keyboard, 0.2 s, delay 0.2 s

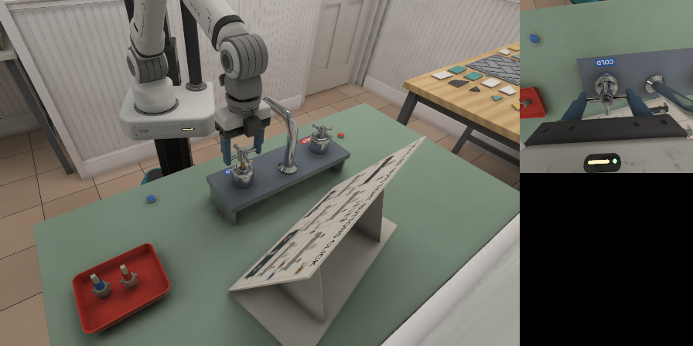R -18 428 523, 0 100 0, 83 0 56, 72. Camera 1414, 3 68 73, 100 -5 0

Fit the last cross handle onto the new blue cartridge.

> f5 x10
